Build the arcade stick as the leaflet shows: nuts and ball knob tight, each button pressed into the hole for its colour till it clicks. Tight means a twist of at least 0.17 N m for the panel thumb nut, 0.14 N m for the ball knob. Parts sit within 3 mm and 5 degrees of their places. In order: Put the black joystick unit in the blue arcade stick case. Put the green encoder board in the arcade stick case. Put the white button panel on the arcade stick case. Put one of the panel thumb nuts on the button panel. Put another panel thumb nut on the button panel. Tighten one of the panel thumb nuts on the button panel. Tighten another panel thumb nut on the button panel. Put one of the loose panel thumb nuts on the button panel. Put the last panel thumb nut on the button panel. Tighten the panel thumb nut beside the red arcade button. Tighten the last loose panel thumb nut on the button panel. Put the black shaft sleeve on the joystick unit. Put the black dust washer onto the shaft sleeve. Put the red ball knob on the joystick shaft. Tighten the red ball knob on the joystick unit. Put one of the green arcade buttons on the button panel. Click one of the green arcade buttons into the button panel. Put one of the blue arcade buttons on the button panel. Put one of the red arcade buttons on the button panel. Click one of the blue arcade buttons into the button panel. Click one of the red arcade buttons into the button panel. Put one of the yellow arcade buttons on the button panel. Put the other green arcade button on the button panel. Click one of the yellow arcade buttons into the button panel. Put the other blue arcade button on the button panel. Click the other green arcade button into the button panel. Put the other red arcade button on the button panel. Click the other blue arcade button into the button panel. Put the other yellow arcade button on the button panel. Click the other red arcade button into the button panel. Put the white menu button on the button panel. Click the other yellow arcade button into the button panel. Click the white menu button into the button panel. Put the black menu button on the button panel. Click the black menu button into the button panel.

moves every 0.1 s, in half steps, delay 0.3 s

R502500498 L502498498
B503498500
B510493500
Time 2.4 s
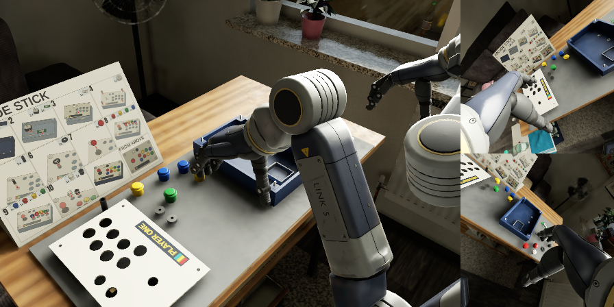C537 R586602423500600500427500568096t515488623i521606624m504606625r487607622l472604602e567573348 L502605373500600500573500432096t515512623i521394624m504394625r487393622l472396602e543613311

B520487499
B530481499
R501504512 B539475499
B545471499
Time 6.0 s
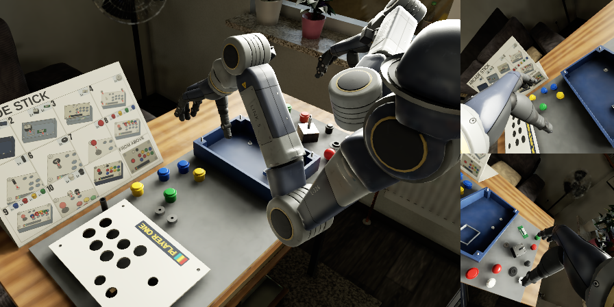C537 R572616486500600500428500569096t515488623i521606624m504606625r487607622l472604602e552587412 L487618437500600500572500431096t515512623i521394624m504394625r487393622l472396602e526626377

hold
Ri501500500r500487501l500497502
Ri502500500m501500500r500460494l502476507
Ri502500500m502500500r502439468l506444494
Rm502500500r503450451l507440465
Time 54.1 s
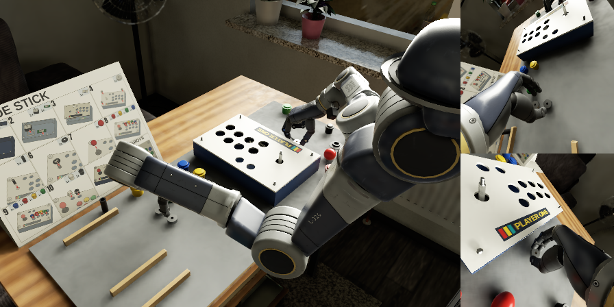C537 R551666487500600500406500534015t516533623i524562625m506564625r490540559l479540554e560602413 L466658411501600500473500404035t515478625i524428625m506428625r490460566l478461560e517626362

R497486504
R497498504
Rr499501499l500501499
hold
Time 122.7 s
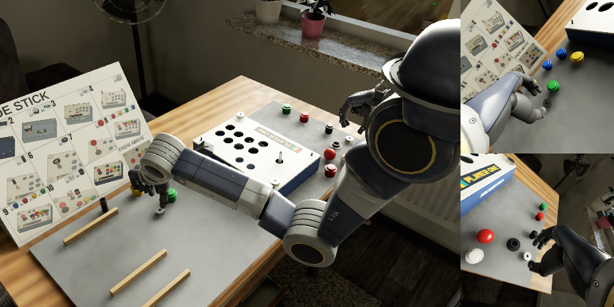C537 R593658494500600500434500575035t515522624i524572625m506572625r490540566l478539559e656625423 L458658418500600500550500413035t515478624i524429626m506428625r490460566l479461560e531630369

R499538508 L492544501
R499538508 L494542501
R499530510 L494534501
R499520510t500504500i500496500m500496500 L494524503t500497501i500505500m500504500
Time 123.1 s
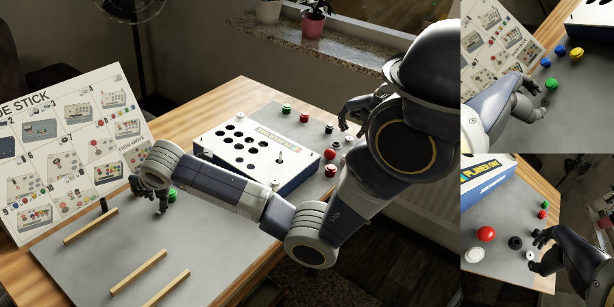C537 R593663494500600500434500575035t515522624i524572625m506572625r490540566l478539559e656625422 L457663417500600500550500413035t515478624i524429626m506428625r490460566l479461560e532630369

Rt500508500i500492500m500493500 L494516503500500498500t500490501m500506500
R499504508t501508499i499497500m500496499r500500499 Li500506500
R499504508t500502500i500498500m500497500r500500501 L494506503500500500500t500494500i500506500m500505500
Rt500503500i500496500m500495500 Li500501500m500501500
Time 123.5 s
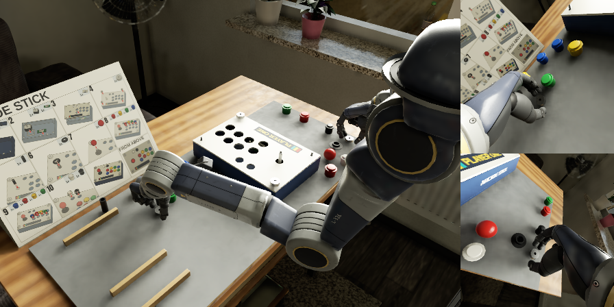C537 R593668494500600500434500575031t515524624i524570625m506570625r490540566l478539559e657624421 L457668418500600500550500413031t515477624i524431626m506430625r490460566l479461560e533630368

Rm500496500r500500501 Lt501488496i499505498m500505498r500499499l500500499
Rt500504500i500495500m500495500 Lt503478492i498509497m500509496r500500497l500500497
Rt500505499i499498499m500497499r500500499 Lt504470487i498515495m499514494l501500497
Rt501517494i498493497m500492496r500500497l500500498 Lt502480492i498512496m500510496r500500497
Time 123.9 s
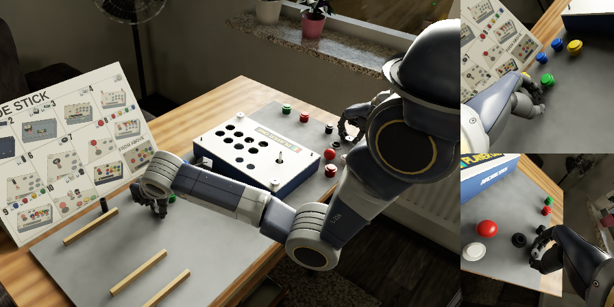C537 R593669494500600500434500575022t515529624i524566625m506565625r490540566l478539559e657624421 L457668418500600500549500413020t514470625i524435626m506435626r490460566l479461560e532630368

Rt503528489i498487495m499487494l501500497 Lt502483494m500508497r500500497l501499498
Rt503529488i498486495m499486494r500500497 Li498514495m500504498l501500498
R499496510i498485495m499486494r500500497l501501498 L494500501m500503499r500500497l500500498
R499488510t502524491i498486496m500487495r500500497l501500498 L494494501l500500498
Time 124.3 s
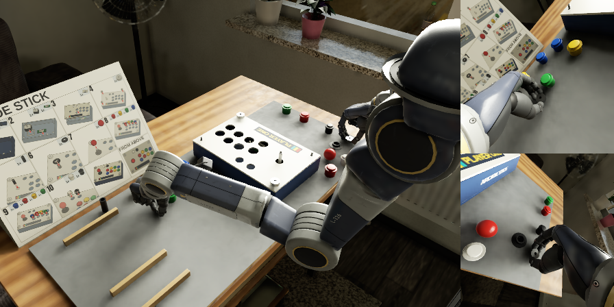C537 R593669494500600500434500575017t516531624i523563625m506562625r490540565l478539558e657624421 L457668418500600500549500413012t514464623i524434626m506440623r490460562l479461556e532630368

R499478510t501518494i498489497m500490496r500500497l500500498 L494484503r500499497l500500498
R497470510r500500497l500500498 L496476502
R497468510l500500498 L494472503i497514496r499499498l500499498e525506487
R499470510r500501497l500501498 L494474503
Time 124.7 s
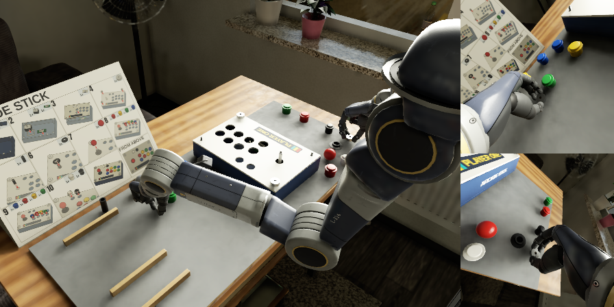C537 R593667494500600500434500575015t516532624i525562625m506562625r490540561l479540555e657624421 L457667417500600500549500413013t514465623i525434625m506440624r491460559l479460554e532630368

R499482510 L494486501
Lt504483494i496516495m500504499r500498499l500499499
Rt500519493r500501499l500501499
L494506503
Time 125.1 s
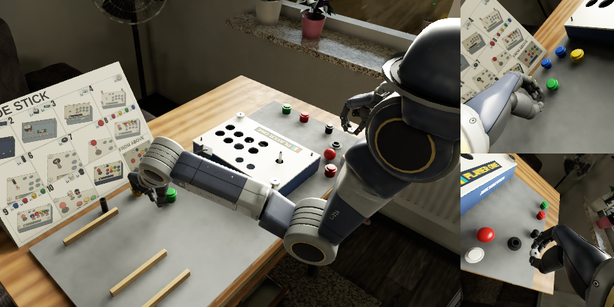C537 R593660494500600500434500575016t516532624i524562625m506562625r490540558l479540553e656625422 L457660418500600500549500413013t514465623i525434625m506440624r490459557l479460552e532629370

R495498507 L497504506
R481492496r499501499 L502492520
R467486480 L509480537
R452480466 L515476559
